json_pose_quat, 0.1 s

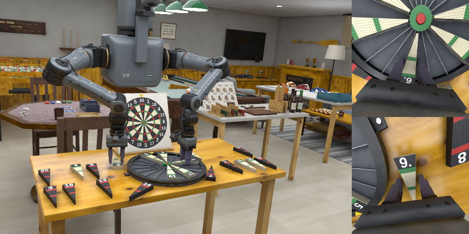R 336 -195 22, 0 0 -100, -20 -98 0, 43. L 469 106 34, -1 0 -100, -100 0 1, 37. Base. Camera 1705 -656 586, -85 48 -23, 47 88 7
{"right": {"position": [0.336, -0.195, 0.022], "rotation": [0.001, 0.995, -0.101, 0.001], "gripper": 0.043}, "left": {"position": [0.469, 0.106, 0.034], "rotation": [0.002, 0.708, -0.706, -0.002], "gripper": 0.037}, "base": [0.000, 0.000, 0.000]}

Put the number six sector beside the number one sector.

{"right": {"gripper": 0.025}, "left": {"position": [0.469, 0.106, 0.035], "rotation": [0.003, 0.708, -0.706, -0.002], "gripper": 0.048}}
